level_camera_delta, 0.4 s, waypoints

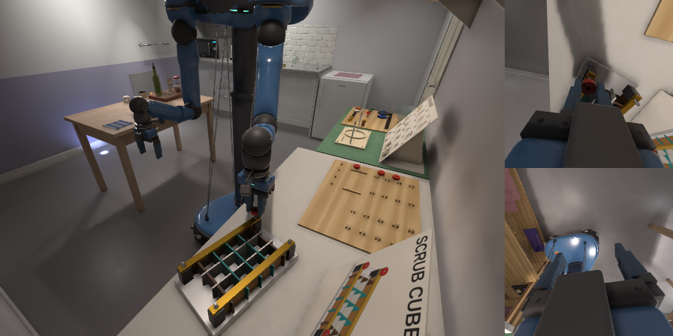R -471 519 962, 0 100 0, -90 0 44, 94. L 14 473 530, 0 100 0, 88 0 -48, 28. Base. Camera 1400, 1 53 85, 100 -1 0

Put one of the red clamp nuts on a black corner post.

R500500500 L501506501500500501472 B500500500
